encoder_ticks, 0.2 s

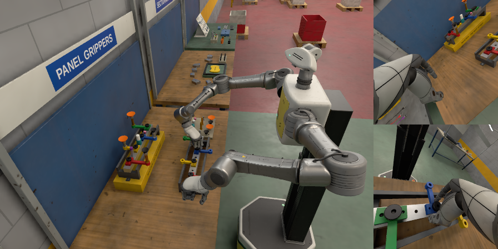R joints 73 29 -74 78 115 -78 -86, 586 -10 112, 1 0 -100, -79 61 -1, 23, tips 14 25 134, 18 80 136, 7 47 80, -11 43 71. L joints 92 117 -101 121 95 -40 11, 501 551 334, 0 0 -100, -98 20 0, 26, tips 14 -21 134, 16 -80 136, 7 -47 80, -11 -44 71. Torso joints 844. Base. Camera 379 1150 1134, 18 -79 -58, -98 -18 -5
2876,2378,1210,2940,3360,1157,1072,23,14,25,134,18,80,136,7,47,80,-11,43,71,3097,3380,902,3424,3129,1591,2168,26,14,-21,134,16,-80,136,7,-47,80,-11,-44,71,844,0,0,2048

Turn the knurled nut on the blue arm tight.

2895,2339,1208,2852,3373,1138,1034,22,14,24,134,16,80,136,7,47,80,-11,44,71,3098,3379,904,3425,3128,1587,2171,26,14,-21,134,16,-80,136,7,-47,80,-11,-44,71,843,0,0,2048
